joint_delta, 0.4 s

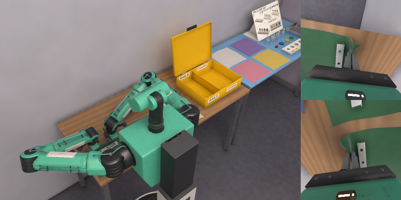R joints 90 7 -110 110 66 -76 18, 468 62 45, 28 0 -96, -96 0 -28, 6. L joints 88 50 -112 130 56 -71 -3, 468 200 44, 28 -1 -96, 96 0 28, 2. Torso joints 617. Base. Camera -689 591 1519, 59 -44 -67, -61 -79 -1

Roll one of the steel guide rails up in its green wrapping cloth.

R518472466559402459610499 L477514482570342466588498 T499 B500500500
